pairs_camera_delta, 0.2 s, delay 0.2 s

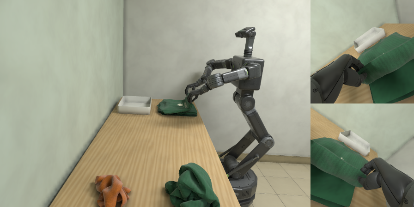R 318 -82 2220, -28 94 19, -96 -28 -4, 1, tips 18 43 123, 22 60 126, 4 58 126, -13 52 122, -28 53 109. L 309 -16 2001, -27 88 39, 96 28 4, 1, tips 19 -43 122, 23 -61 126, 3 -58 125, -13 -53 122, -28 -53 109. Base. Camera 678, 5 -96 -29

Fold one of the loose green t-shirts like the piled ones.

R: position x=-40 y=-43 z=-12 rotation rx=+0.0 ry=-0.6 rz=+2.1 grip=-1 thumb thumb_x=+2 thumb_y=+32 thumb_z=-18 index index_x=-2 index_y=-24 index_z=-10 middle middle_x=+1 middle_y=-12 middle_z=-6 ring ring_x=+0 ring_y=-1 ring_z=+0 little little_x=+0 little_y=+0 little_z=+0 | L: position x=-40 y=-43 z=-11 rotation rx=-0.1 ry=-0.7 rz=+2.2 grip=-1 thumb thumb_x=+1 thumb_y=-29 thumb_z=-17 index index_x=-3 index_y=+24 index_z=-10 middle middle_x=+1 middle_y=+12 middle_z=-6 ring ring_x=+0 ring_y=+1 ring_z=+0 little little_x=+0 little_y=+0 little_z=+0 | base forward=+0 left=+0 turn_left=+0.0
